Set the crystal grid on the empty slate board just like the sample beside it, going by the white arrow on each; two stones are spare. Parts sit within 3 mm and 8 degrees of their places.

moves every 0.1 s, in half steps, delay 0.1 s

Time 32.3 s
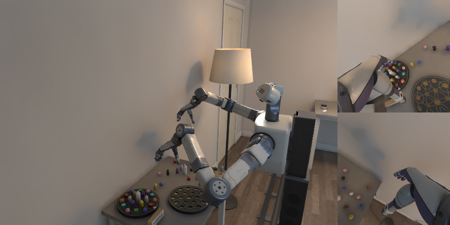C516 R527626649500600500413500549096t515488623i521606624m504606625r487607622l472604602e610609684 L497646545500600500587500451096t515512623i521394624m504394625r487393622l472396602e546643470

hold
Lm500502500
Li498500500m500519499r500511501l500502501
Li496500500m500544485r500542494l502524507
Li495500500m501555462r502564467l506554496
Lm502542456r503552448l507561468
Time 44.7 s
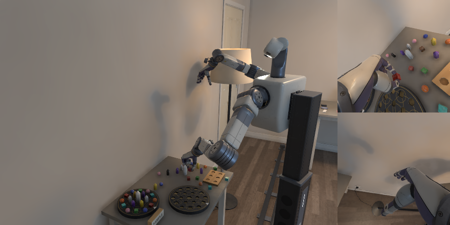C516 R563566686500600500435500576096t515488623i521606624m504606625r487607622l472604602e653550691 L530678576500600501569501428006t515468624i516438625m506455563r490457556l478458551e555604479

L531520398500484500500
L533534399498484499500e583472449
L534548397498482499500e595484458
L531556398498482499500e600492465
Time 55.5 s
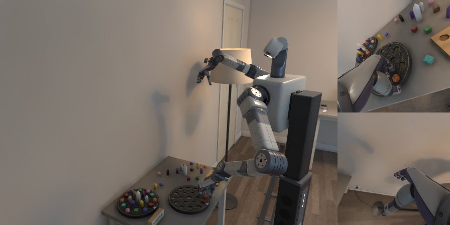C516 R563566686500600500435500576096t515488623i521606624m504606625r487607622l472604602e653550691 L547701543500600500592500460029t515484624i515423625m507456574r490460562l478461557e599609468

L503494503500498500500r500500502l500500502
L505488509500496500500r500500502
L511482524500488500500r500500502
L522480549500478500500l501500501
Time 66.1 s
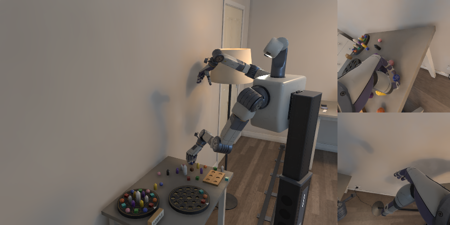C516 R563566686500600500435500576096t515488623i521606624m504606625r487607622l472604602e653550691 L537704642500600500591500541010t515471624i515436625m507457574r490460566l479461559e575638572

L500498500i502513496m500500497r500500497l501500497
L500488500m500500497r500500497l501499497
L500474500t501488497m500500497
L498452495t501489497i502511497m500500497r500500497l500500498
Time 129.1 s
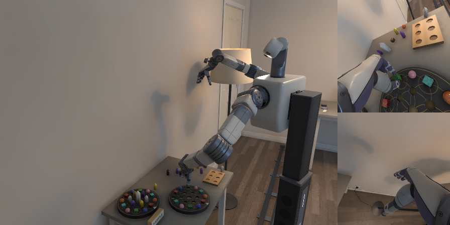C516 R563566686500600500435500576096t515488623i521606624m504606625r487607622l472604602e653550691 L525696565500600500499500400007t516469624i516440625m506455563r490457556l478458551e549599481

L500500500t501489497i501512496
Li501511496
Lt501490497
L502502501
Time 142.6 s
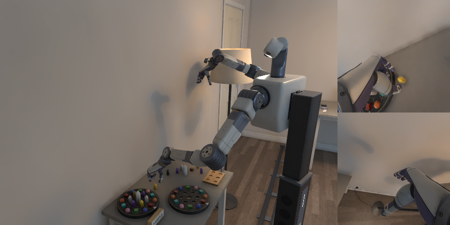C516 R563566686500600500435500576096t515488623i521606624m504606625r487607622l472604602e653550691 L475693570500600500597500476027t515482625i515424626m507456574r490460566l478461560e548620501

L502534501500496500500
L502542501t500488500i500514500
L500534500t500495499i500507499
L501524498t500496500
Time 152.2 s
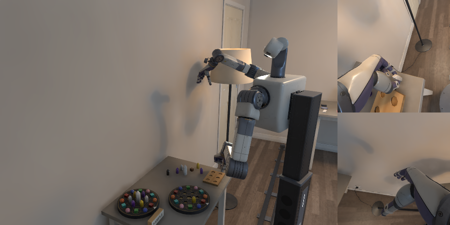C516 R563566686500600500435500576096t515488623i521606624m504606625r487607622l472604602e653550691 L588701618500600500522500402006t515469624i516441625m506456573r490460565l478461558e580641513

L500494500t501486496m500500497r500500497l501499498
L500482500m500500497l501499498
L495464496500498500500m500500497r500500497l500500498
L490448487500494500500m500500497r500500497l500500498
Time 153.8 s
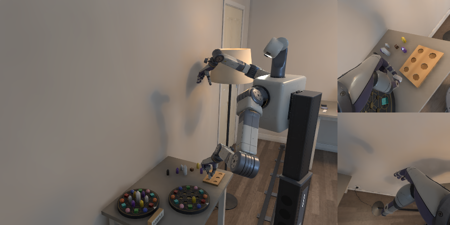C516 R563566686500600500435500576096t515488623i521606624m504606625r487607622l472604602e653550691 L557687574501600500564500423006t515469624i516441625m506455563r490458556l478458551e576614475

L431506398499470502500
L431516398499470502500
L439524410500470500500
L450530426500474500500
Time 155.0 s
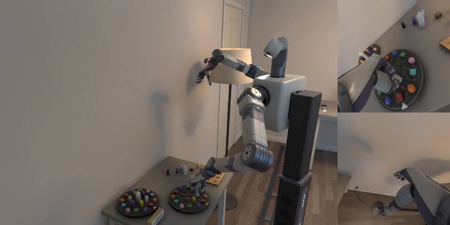C516 R563566686500600500435500576096t515488623i521606624m504606625r487607622l472604602e653549691 L536694543500600500586500449006t515469624i516441625m506455563r490458556l478458551e583601465

L497518501500496500500
L499520502
L502516501
L500510500
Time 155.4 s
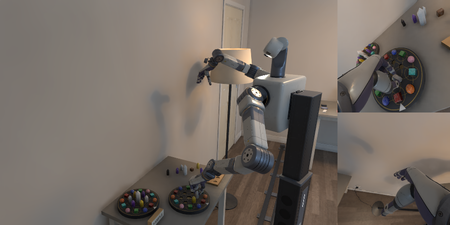C516 R563566686500600500435500576096t515488623i521606624m504606625r487607622l472604602e653549691 L536697543500600500587500451006t515469624i516441625m506455563r490458556l478458551e585604466

L500506500
hold
hold
hold
Lt501493498i501507498
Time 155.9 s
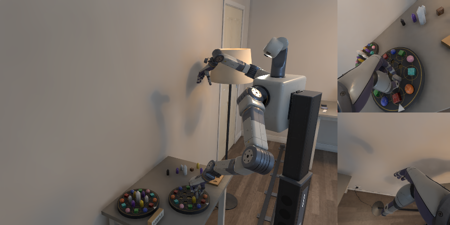C516 R563566686500600500435500576096t515488623i521606624m504606625r487607622l472604602e653549691 L536698543500600500587500451006t515469624i516441625m506455563r490458556l478458551e585605467

L500500500t500501500i500501500
Lt500502500i500498500
Lt500504500i500496500
Lt500510500i499487500m500500502r500501502l500501501
Lt500513500i499484500m500499504r500503503l501502505
Lt500508501i499488500m500501505r500501506l500501503
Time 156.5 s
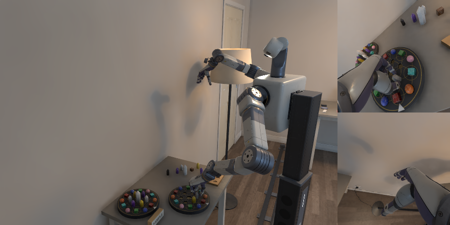C516 R563566686500600500435500576096t515488623i521606624m504606625r487607622l472604602e653549691 L536698543500600500587500451014t515474624i516436625m506455563r490458556l478458551e585605467

Li500495500m500500506r500501504l501502505
L500498500m500501505r500500503l500501504
Lm500501505r500500502
Lm500501504r500500502l500500502
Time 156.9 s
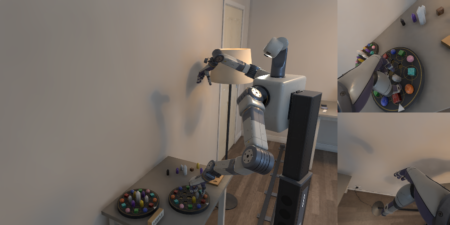C516 R563566686500600500435500576096t515488623i521606624m504606625r487607622l472604602e653549691 L536698543500600500587500451028t515482625i515424625m506455570r490460562l479461557e585605467

Lr500500502
L499496502r500500502l501500501
L500488509501502498500r500500502
L506478527501506498500
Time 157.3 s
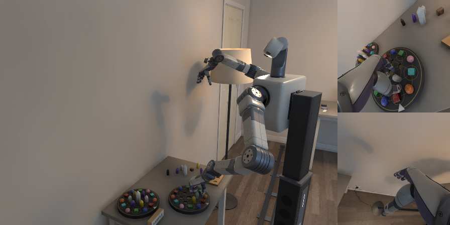C516 R563566686500600500435500576096t515488623i521606624m504606625r487607622l472604602e653549691 L536698543500600500587500451027t515482625i515424625m506456574r490460564l478461559e585605467

L512472553500512500500
L519476582500518500500
L520486605500520500500e455544539
L523494617500520500500e454560554
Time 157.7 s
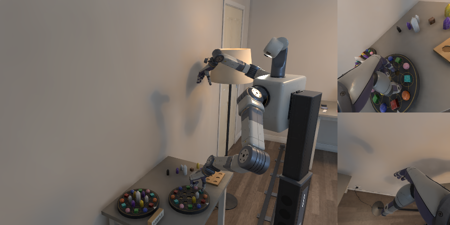C516 R563566686500600500435500576096t515488623i521606624m504606625r487607622l472604602e653549691 L538693552500600500583500445027t515482625i515424625m506456574r490460566l479461559e581606468

L525498622500520500500
L527500623500520500500
L528500621500520500500
L526500620500520500500
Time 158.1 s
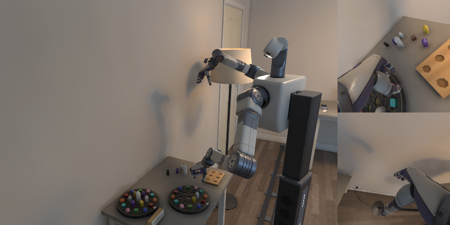C516 R563566686500600500435500576096t515488623i521606624m504606625r487607622l472604602e653550691 L542693575500600500575500434027t515482625i515424625m506456574r490460566l479461559e573619480

L525498622500522500500
L525500618500522500500
L524500611500520500500
L521500592500518500500
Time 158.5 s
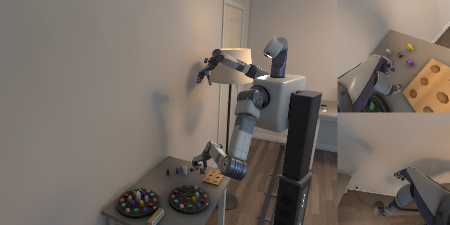C516 R563566686500600500435500576096t515488623i521606624m504606625r487607622l472604602e653550691 L548693598500600499566500424027t515482625i515424625m506456574r490460566l479461559e570632497

L514498563501514498500
L508498536
hold
hold
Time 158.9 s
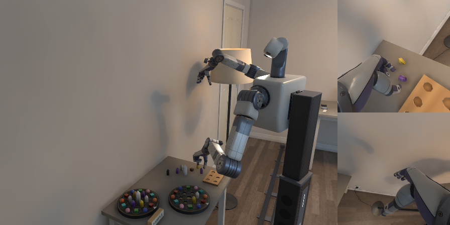C516 R563566686500600500435500576096t515488623i521606624m504606625r487607622l472604602e653550691 L551693612500600499558499418027t515482625i515424625m506456574r490460566l479461559e569637509

hold
hold
L502518501t500493500i500506500e499500502
L504536502t500487500i500512500
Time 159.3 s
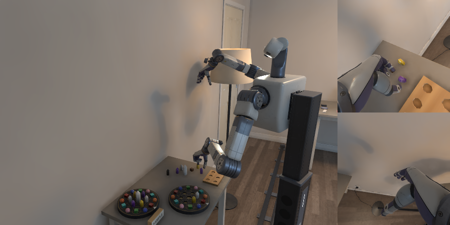C516 R563566686500600500435500576096t515488623i521606624m504606625r487607622l472604602e653550691 L551693612500600500558500419027t515482625i515424625m506456574r490460566l479461559e569637509

L504544502t500487500i500512500
L502536501t500497499i500503499
L501522498t501493498i501507498m500500499r500500499l500500499
L501512498t500498499i500503499m499500500r500499500l500501500
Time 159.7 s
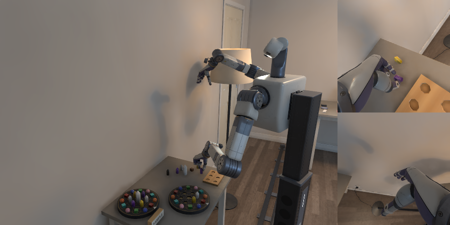C516 R563566686500600500435500576096t515488623i521606624m504606625r487607622l472604602e653550691 L551700612500600500558499419009t515470625i515435625m507456574r490460566l479461559e570638511

Lt501492499i501508499m500500499r500499499l500500499
L500502500t501489497i502511497m500500497r500500497l500500497
Lt501487496i502513496r500500497l501500497
Lm500500497r500500497l501499497
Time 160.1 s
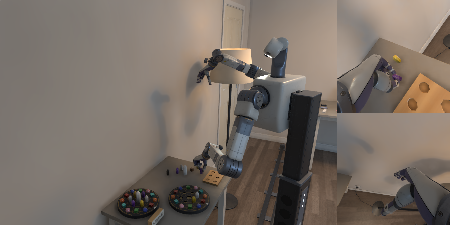C516 R563566686500600500435500576096t515488623i521606624m504606625r487607622l472604602e653550691 L552701612500600500558500419005t515467624i516438625m506456573r490459564l479461558e570638511

Lm500500497r500500497l501499498
L498494499m500500497l500500498
L497484497499498502500m500500497r500500497l500500498
L493466482499494502500
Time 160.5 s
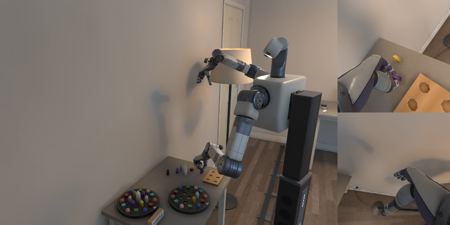C516 R563566686500600500435500576096t515488623i521606624m504606625r487607622l472604602e653550691 L552701612500600500558500419004t515467624i516439625m507456569r490460560l479460555e570638511

L486450461500490500500m500500497r500499497l500499498
L477442433500486500500
L469448410500482500500
L464460393500480500500m500499497r499499499l500499499
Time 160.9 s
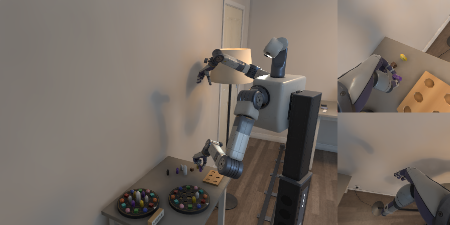C516 R563566686500600500435500576096t515488623i521606624m504606625r487607622l472604602e653550691 L549692606500600500563500422004t515467624i516439625m507456565r491459557l479459552e570635504

L462478387500478500500e494434408
L460492387500480500500e498430414
L460498387500480500500r500499499e505428419
L460500387500480500500e510428426
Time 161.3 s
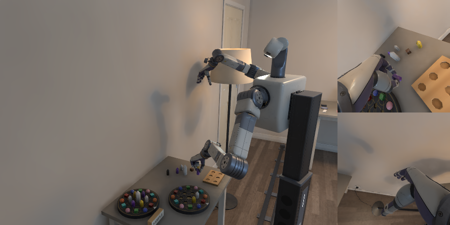C516 R563566686500600500435500576096t515488623i521606624m504606625r487607622l472604602e653550691 L542687585500600500573500431005t515467624i516439625m507455563r490458557l478458551e569623487

L462500387500478500500
L463508394499480502500
L467518405497480501500
L476528426497484501500
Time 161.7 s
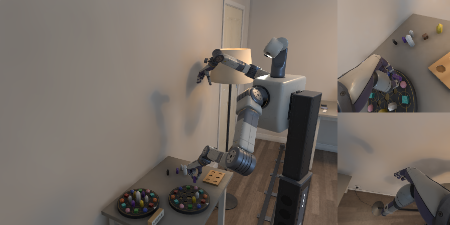C516 R563566686500600500435500576096t515488623i521606624m504606625r487607622l472604602e653550691 L534687564500600501581500442005t515467624i516439625m507455563r490458556l478458551e572609473

L485530454500488500500
L492526479
L496516494
L500508500
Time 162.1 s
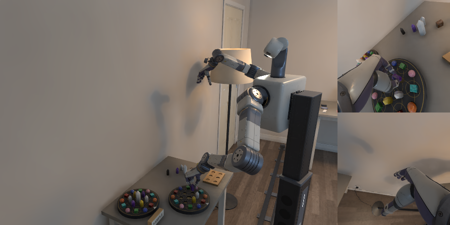C516 R563566686500600500435500576096t515488623i521606624m504606625r487607622l472604602e653550691 L530692553500600500586500449005t515467624i516439625m507455563r490458556l478458551e576607470

hold
hold
hold
L500506500
L500514500501500498500
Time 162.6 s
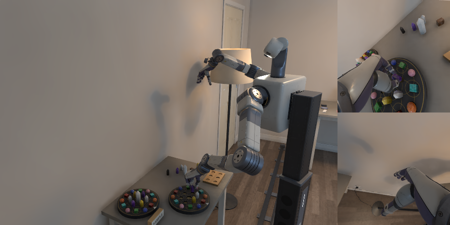C516 R563566686500600500435500576096t515488623i521606624m504606625r487607622l472604602e653550691 L530694553500600500586500449005t515467624i516439625m507455563r490458556l478458551e577608470

L500520500
L500522500
L500518500
L500512500
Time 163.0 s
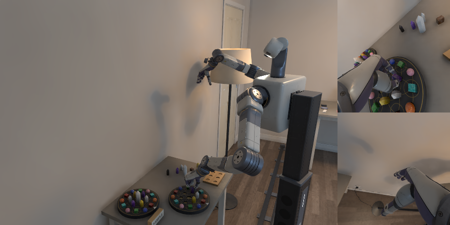C516 R563566686500600500435500576096t515488623i521606624m504606625r487607622l472604602e653550691 L530697553501600500586500449005t515467624i516439625m507455563r490458556l478458551e577610471

hold
hold
hold
Lt501494498i501506498
Lt500501500i500501500
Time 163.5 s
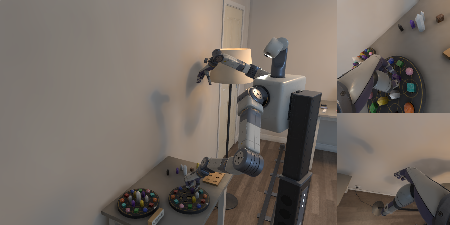C516 R563566686500600500435500576096t515488623i521606624m504606625r487607622l472604602e653550691 L530698553501600500586500449005t515467624i516439625m507455563r490458556l478458551e578611472

Lt500502500i500498500
Lt500504500i500496500
Lt500511500i500488500m500500502r500501502l500501501
Lt500513500i500487500m500501507r500503503l500501504
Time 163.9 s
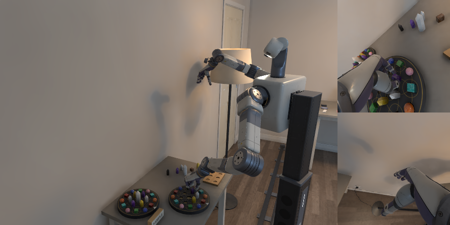C516 R563566686500600500435500576096t515488623i521606624m504606625r487607622l472604602e653550691 L530698553501600500586500449009t515469624i516437625m507455563r490458556l478458551e578611472

Li500491501m500501508r500502506l500501503
Lm500501508l501501505
Lt500502501r500500503l501501504
Lm500500503r500500502l501501504
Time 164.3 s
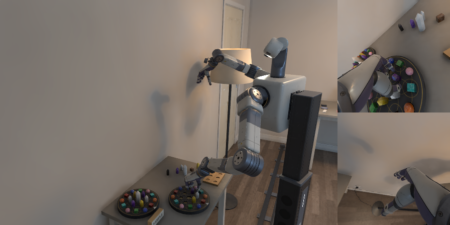C516 R563566686500600500435500576096t515488623i521606624m504606625r487607622l472604602e653550691 L530698553501600500586500449026t515482624i516424625m507456571r490460561l478460555e578611472

Lr500500502
L500498500r500500502
L500494500r500500502l500500501
L500486500r500500502e490486493
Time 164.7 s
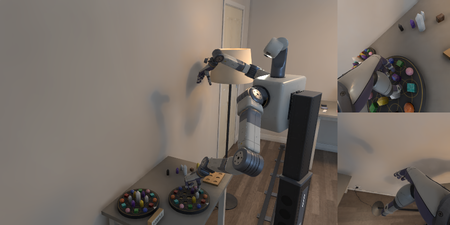C516 R563566686500600500435500576096t515488623i521606624m504606625r487607622l472604602e653550691 L530698553501600500586500449027t515483625i516424626m507456574r490460564l479461559e578611472

L503478512
L506472531502498501500
L513476560500494500500m500500501
L519486587500490500500
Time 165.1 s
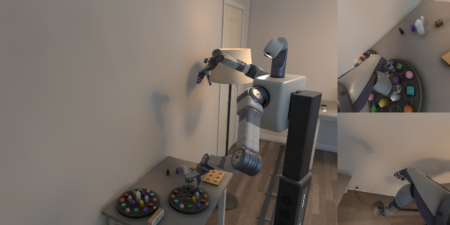C516 R563566686500600500435500576096t515488623i521606624m504606625r487607622l472604602e653550691 L531694556500600501586500450027t515483625i516424626m507456574r490460566l479461560e576610472

L525496609500488500500
L527500619500490500500
L525500622500490500500e514590602
L525498622500490500500e515582611
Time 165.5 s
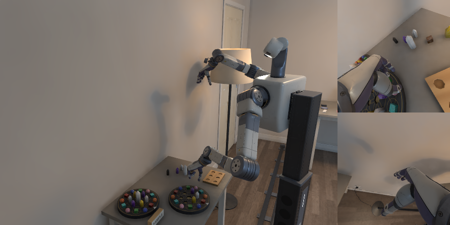C516 R563566686500600500435500576096t515488623i521606624m504606625r487607622l472604602e653550691 L536693577500600501590500456027t515483625i516424626m507456574r490460566l479461560e579625484

L527498623500488500500e518574619
L528500621500490500500
L528500621500490500500
L525500622500490500500
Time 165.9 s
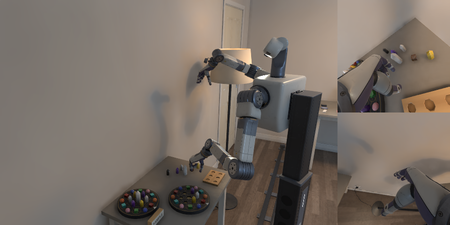C516 R563566686500600500435500576096t515488623i521606624m504606625r487607622l472604602e653549691 L541693600500600500593500463027t515483625i516424626m507456574r490460566l479461560e583640506

L525500618500488500500e511532625
L525500613499488502500e483516615
L521498592499490502500e461504590
L512498567500494500500e455496563
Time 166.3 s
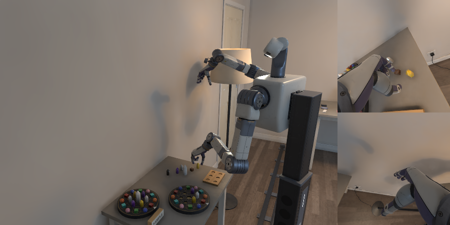C516 R564566686500600500435500576096t515488623i521606624m504606625r487607622l472604602e653550691 L546693623500600500595500470027t515483625i516424626m507456574r490460566l479461560e585646530

L506500535500496500500e467494536
hold
hold
hold
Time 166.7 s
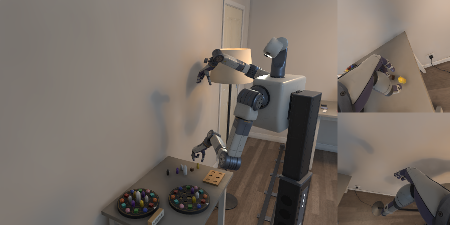C516 R563566686500600500435500576096t515488623i521606624m504606625r487607622l472604602e653549691 L547693629499600500596501472027t515483625i516424626m507456574r490460566l479461560e578645539

hold
L502520501501498498500t500493500i499506500
L502536501t500487500i500512500
L502542501t500487500i500513500e498500504
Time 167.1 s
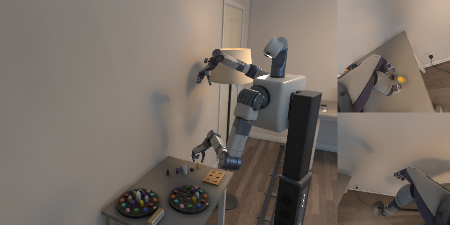C516 R563566686500600500435500576096t515488623i521606624m504606625r487607622l472604602e653550691 L547695629500600500596500473022t515479625i515427626m507456574r490460566l479461560e578645539

L500534500500498500500t500498499i500503499e488498502
L500522500t501493498i501508498m500500499r500499499l500500499e482496501
L500514500t500499499i500503499m499500500r500499500l501500500e482496501
Lt501493499i501508499m500500499r500500499l500500499
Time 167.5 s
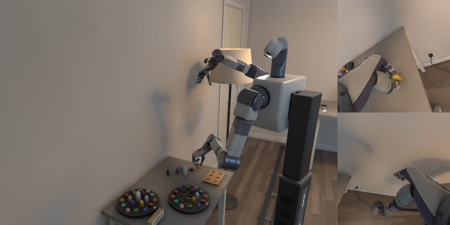C516 R563566686500600500435500576096t515488623i521606624m504606625r487607622l472604602e653550691 L548701629500600500597500474007t515470624i516438625m507456574r490460565l479461559e577645539

Lt501490497i502511497m500500497r500500497l500500497
Lt501487496i502513496l500500497
Lm500500497r500500497
Lm500500497r500500497l501499498
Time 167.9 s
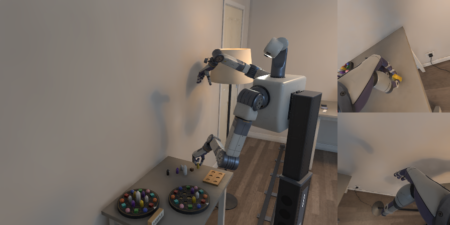C516 R563566686500600500435500576096t515488623i521606624m504606625r487607622l472604602e653550691 L548701629500600500597500474005t515468623i516440625m507456571r490460563l479461557e576645539

L500492500m500500497l501499498
L500480500m500500497r500500497l501499498
L498462495m500500497r500500497l500500498
L495448482500502500500
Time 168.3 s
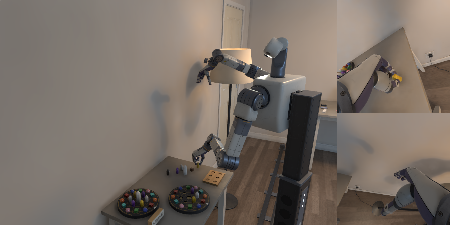C516 R563566686500600500435500576096t515488623i521606624m504606625r487607622l472604602e653550691 L548699629500600500597500474005t515468623i516440625m507456568r490460560l479460554e576645539

L485442459500506500500m500500497r500499498l500500498
L473446432500508500500
L465464406500510500500m500500497r499499498l500499498e461474400
L458482390500510500500
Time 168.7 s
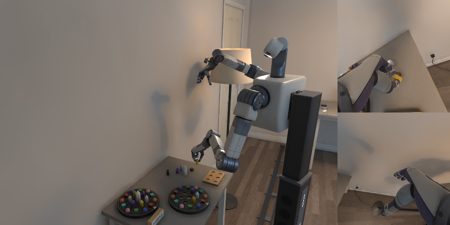C516 R563566686500600500435500576096t515488623i521606624m504606625r487607622l472604602e653550691 L544688620500600500596500470005t515468623i516440625m507456565r490459557l479460552e573644531

L457494383500512500500
L454500380500512500500m500499499r500498499l500499500
L454502380498512499500e464426377
L454500380498510499500e463412384
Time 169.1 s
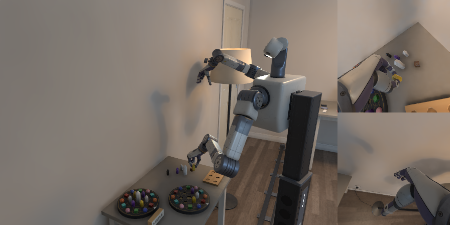C516 R563566686500600500435500576096t515488623i521606624m504606625r487607622l472604602e653550691 L536687598500600500593500463005t515468623i516440625m507455563r490458556l478458551e566635508

L456500380500510500500e462402392
L455500378500510500500e466390398
L457506383500512500500e468388414
L455512382500512500500e472388429
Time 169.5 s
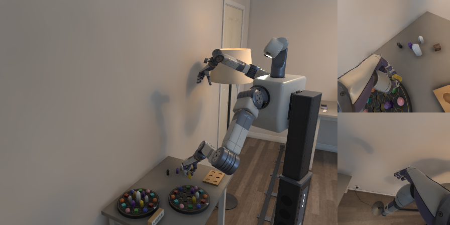C516 R563566686500600500435500576096t515488623i521606624m504606625r487607622l472604602e653550691 L527687575500600500590500456005t515468623i516440625m507455563r490457556l478458551e558617486

L461524394500510500500e481408448
L466528413500508500500
L478528440499506502500
L487520466499504502500
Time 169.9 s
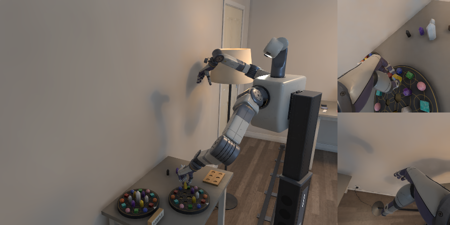C516 R563566686500600500435500576096t515488623i521606624m504606625r487607622l472604602e653550691 L520692556500600500587500450005t515468623i516440625m507455563r490457556l478458551e554598476

L497510488
hold
hold
hold
L500508500
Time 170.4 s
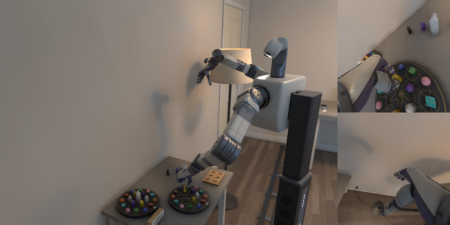C516 R563566686500600500435500576096t515488623i521606624m504606625r487607622l472604602e653550691 L519693553500600500586500449005t515468623i516440625m507455563r490457556l478458551e555597474

L500514500503500499500
L500520500
L500520500
L500518500
